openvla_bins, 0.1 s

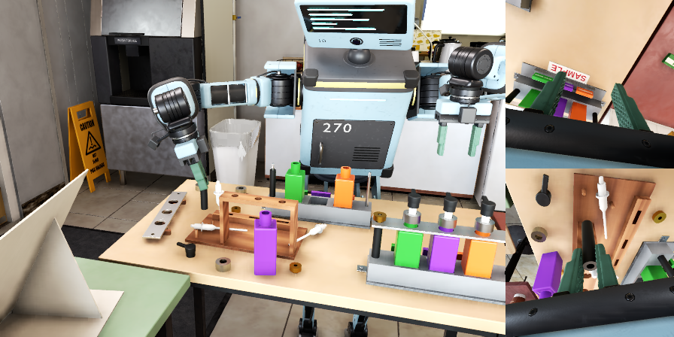R -124 36 1113, 31 89 33, -2 -34 94, 16. L 493 -44 1076, 0 94 34, 99 4 -11, 62. Base. Camera 576, 0 -94 -34

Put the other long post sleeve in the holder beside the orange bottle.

128 111 122 128 128 128 0 128 128 128 128 128 128 143 128 128 128
